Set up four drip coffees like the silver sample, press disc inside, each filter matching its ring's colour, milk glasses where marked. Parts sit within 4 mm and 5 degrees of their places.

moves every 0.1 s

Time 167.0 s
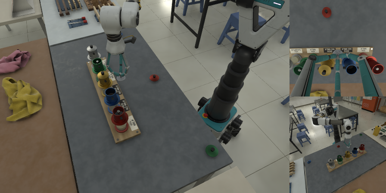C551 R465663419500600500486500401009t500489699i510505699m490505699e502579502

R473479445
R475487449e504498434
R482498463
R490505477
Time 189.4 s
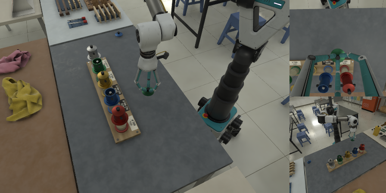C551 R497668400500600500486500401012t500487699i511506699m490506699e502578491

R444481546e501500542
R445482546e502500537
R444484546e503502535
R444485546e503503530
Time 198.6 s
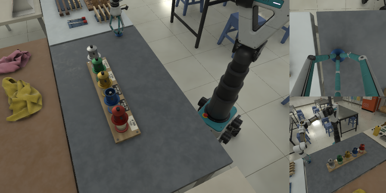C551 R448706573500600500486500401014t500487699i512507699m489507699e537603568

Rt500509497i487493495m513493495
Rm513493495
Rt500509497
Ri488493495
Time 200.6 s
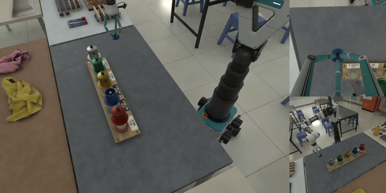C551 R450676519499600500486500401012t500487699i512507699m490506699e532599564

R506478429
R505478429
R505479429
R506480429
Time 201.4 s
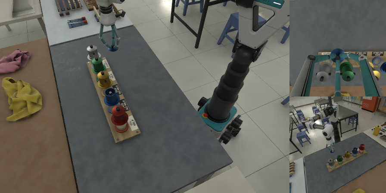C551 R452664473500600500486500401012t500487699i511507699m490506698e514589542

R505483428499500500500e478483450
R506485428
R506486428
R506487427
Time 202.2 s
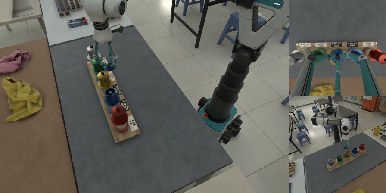C551 R453657429500600500486500401012t500487699i512506699m491506699e502580505

R506500428
R505506432
R505514446
R504519462
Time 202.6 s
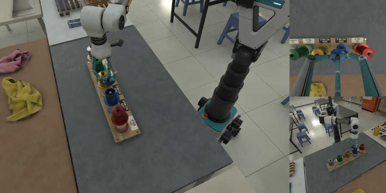C551 R454658404500600500486500401012t500487699i512506699m491505699e502579483

R503517480
R502511492
R502505498
hold
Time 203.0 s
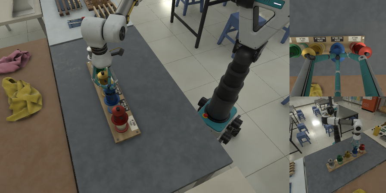C551 R455663399500600500486500401012t500487699i512506699m491505699e503582478

hold
hold
R501504501496500501500i494497498m503497499
R500509502493500502500
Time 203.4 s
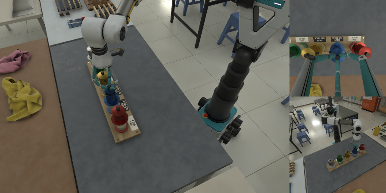C551 R455663398500600499486499401012t500487699i512506699m490505699e503582479

R501512503491500502500
R501510503492500502500
R503506503
R503503502
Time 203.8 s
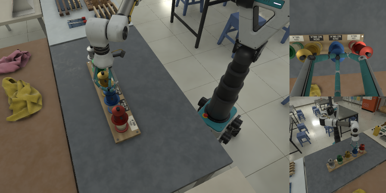C551 R454667399498600490486490401012t500487699i511506699m490505699e501584486

R502500502501500500500
R502500501503500499500
R502501499505500499500t500504499i495495498
R501502498506500499500e502499477
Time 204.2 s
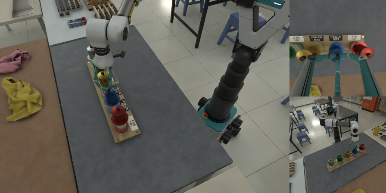C551 R454668399498600492486492401012t500487699i511506699m490505699e501584485

R501501497507500499500
R501500497506500499500
R502499497
R502499499503500500500
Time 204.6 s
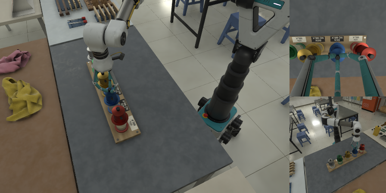C551 R454669399500600499486499401012t500487699i511506699m490505699e502584478

hold
hold
R502499500500500500500
hold
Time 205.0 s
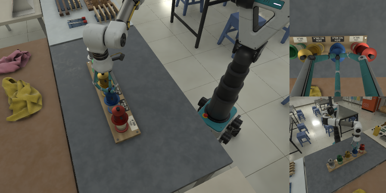C551 R454669399500600500486500401012t500487699i511506699m490505699e503584477

Rt500502499i498498499m501499499
R501500501t500501500i500500501m500500501
Rt500499500i501500500m499501500
R501499501t500498500i501501500m499501500
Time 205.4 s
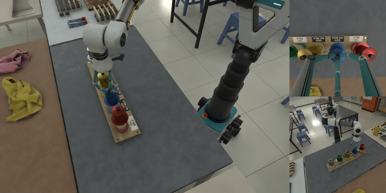C551 R454669399500600500486500401013t500486699i512506699m490505699e503584477

R502498500t500497500i502501500m498501500
R502497500t500497500i503502500m497502500
R502490500t500492500i509505500m490506500
R503480501t500487500i512507500m486508500
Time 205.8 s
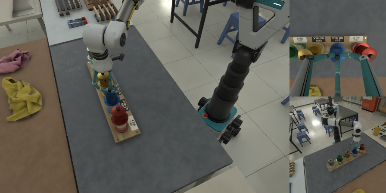C551 R454669399500600500486500401024t500481699i516509699m485508699e503584477

R510470506t500484500i515509500m484509500
R523463515t500483500i515509500m485509500
R538462524t500483500i515509500m485509500e498481541
R550465533t500489500m490506500e499482552
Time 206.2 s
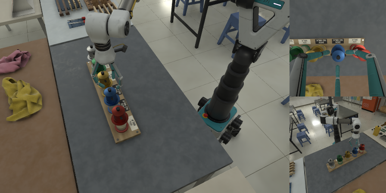C551 R459659402500600500486500401069t500458699i535520699m465520699e502579485

R556470537i505503500e501486556
R557473538e503490554
R551476534e504493546
R541479527
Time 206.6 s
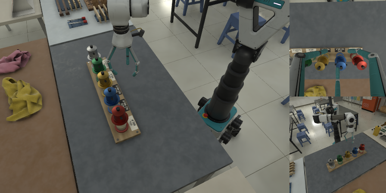C551 R475651412499600500486499401080t500454699i540523699m460523699e503574503

R528484518
hold
R507495503
hold
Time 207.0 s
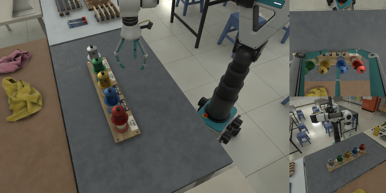C551 R483646418500600500486500401080t500454699i540523699m460523699e504574508

hold
hold
R495506496
R487514490500501500500
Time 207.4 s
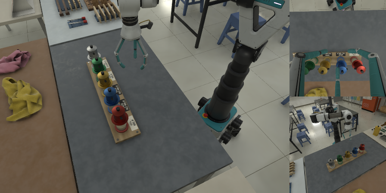C551 R484646418500600500486500401080t500454699i540523699m460523699e504574508

R474523481500502500500
R463528474
R454529468500503501500e496511456
R450529465500503501500e498512449
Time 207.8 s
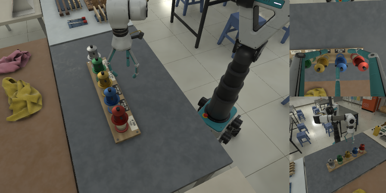C551 R473655411501600500484500401080t500454699i540523699m460523699e502577498

R450529465500503501500e500514444
R455530468499503501500e501517445
R467529476e502519459
R481526486
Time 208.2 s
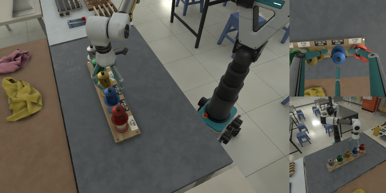C551 R459663401501600501481501402080t500454699i540523699m460523699e502581480

R492517494
hold
R501502500500500501500
hold
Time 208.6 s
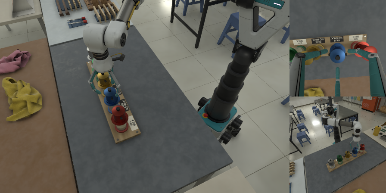C551 R455669399500600500480500402080t500454699i540523699m460523699e502584478

hold
hold
R501515500t500506500i495498500m505498500
R501529500t500511500i490495500m510495500
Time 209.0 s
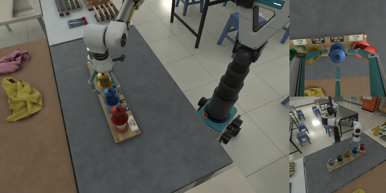C551 R455670399500600500480500402078t500455699i539522699m461523699e502584478

R501536501t500512500i490494500m510494500
R501529501t500512500i490494500m510494500
R502516501t500512500i490494500m510494500
Rt500502500i498499500m503499500
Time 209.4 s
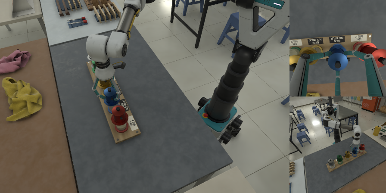C551 R454681399500600500480500402049t500471700i527516699m473516699e502589477

R502501500t500504498i493496498m507496498
Rt500508497i487493496m513493496
Rt500510497i486492496m514492496
Rt500509498i487493497
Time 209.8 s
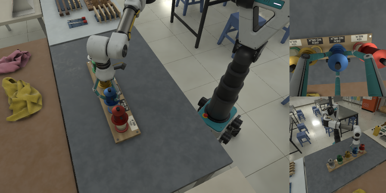C551 R455681399500600500480500402047t500471698i526515699m474515699e502590477

hold
hold
R502499500500496500500m514493497
R502499500500493500500e501499498
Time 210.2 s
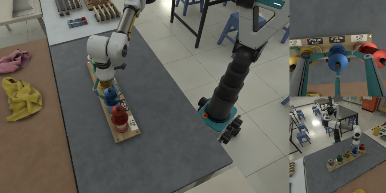C551 R455681399500600500481500402046t500472698i526515699m474515699e502590477

R501499500500493500500
R501499500500495500500
hold
hold
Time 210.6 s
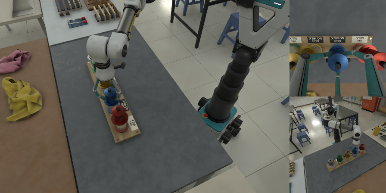C551 R454681399500600500487500401046t500472698i526515699m474515699e502589476

hold
Rt500506499i490495498m510495498
R502500500t500502499i497498499m504498499
Rt500499500i501500500m499500500
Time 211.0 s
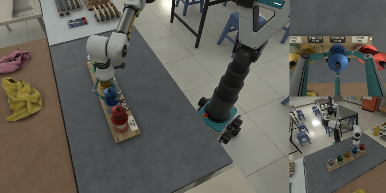C551 R454681399500600500487500401047t500471698i527515699m473515699e502589476

R502499500t500499500i501501500m499501500
R502497500t500498500i501501500m499501500
R502494500t500498500i502501500m498501500
R502486501t500494500i505503500m495503500
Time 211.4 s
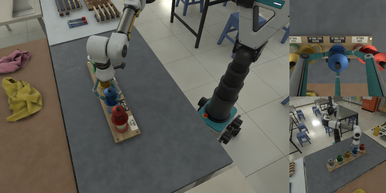C551 R455681399500600500488500401052t500469698i528516699m471516699e502589476

R502477501t500489501i509506500m491506500
R502463501t500487501i510506500m490506500
R503451501
R507446503e501477505
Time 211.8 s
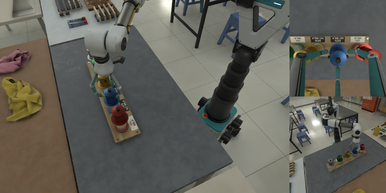C551 R455674399500600500487500401075t500456699i538522699m462522699e502585478

R514449508
R526457517t500499500
R538465525
R547471532
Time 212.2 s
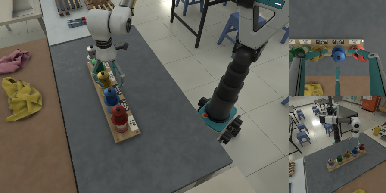C551 R461657403500600500487500401079t500454699i540523699m460523699e502578486

R551475534e501489549
R551478534e503491547
R548479531e504493541
R539481525e504495532
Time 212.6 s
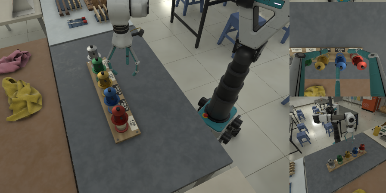C551 R476650414499600499487499401079t500454699i540523699m460523699e503574503

R529484518
R517489510
hold
R504497501
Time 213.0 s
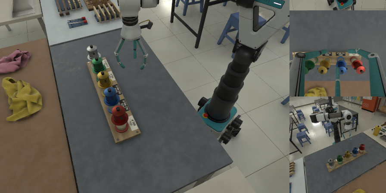C551 R483646418499600500487500401079t500454699i540523699m460523699e504573508

hold
hold
hold
hold
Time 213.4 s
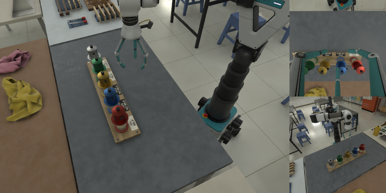C551 R484646418500600500487500401079t500454699i540523699m460523699e504573508

hold
hold
hold
hold
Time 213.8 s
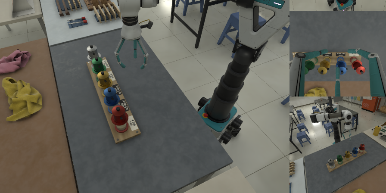C551 R484646418500600500487500401079t500454699i540523699m460523699e504573508

hold
hold
hold
hold
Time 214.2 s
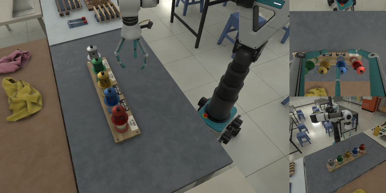C551 R484646418500600500487500401079t500454699i540523699m460523699e504573508

hold
hold
hold
hold
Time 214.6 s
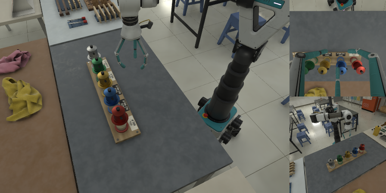C551 R484646418500600500487500401079t500454699i540523699m460523699e504573508

done
